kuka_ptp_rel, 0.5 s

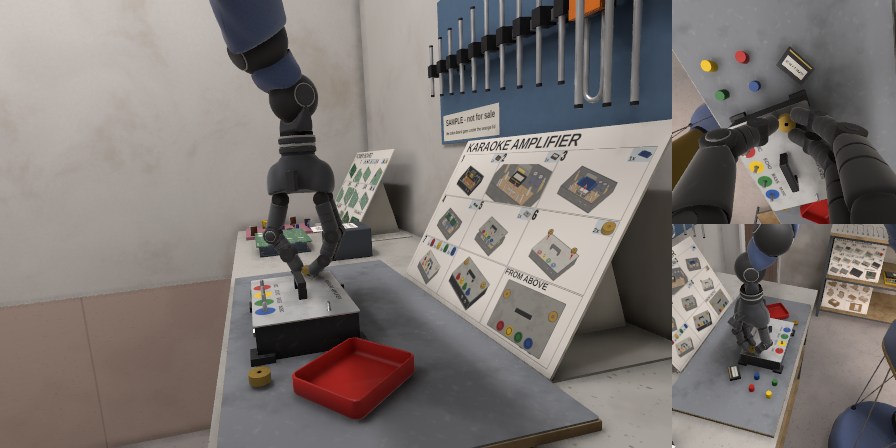R joints 139 11 -132 112 -45 34 -134, 676 13 85, -1 1 -100, 77 -64 -1, 13, tips 0 -18 177, 15 17 178, -15 16 178. Torso joints 451. Base. Camera 419 -614 252, 45 88 -16, 88 -46 -7

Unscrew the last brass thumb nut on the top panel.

PTP_REL {A1 -2.62, A2 1.93, A3 3.99, A4 -0.49, A5 -5.49, A6 -1.20, A7 7.09}
GRIP(23.0)
SET_thumb({thumb_x 0.0, thumb_y -8.5, thumb_z 1.4})
SET_index({index_x 0.0, index_y 7.4, index_z 0.9})
SET_middle({middle_x 0.0, middle_y 6.8, middle_z 0.7})
SET_torso({t1 -1.4})
